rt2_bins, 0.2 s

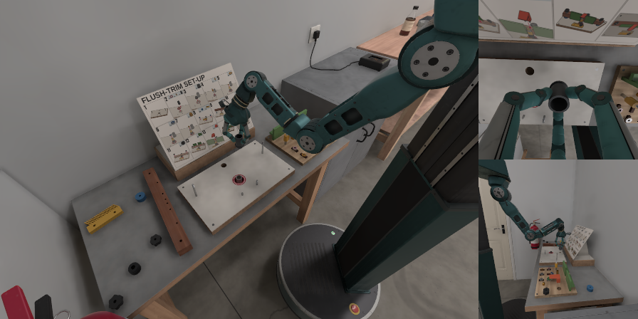R 462 -263 126, -1 0 -100, -97 -22 1, 25, tips 0 -20 152, 19 11 151, -19 11 152. Base. Camera 417 411 709, 5 -69 -72, -100 -3 -5

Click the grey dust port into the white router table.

0 156 145 112 127 128 134 237 128 128 128 128 128 128 128 128 128 128 128 128
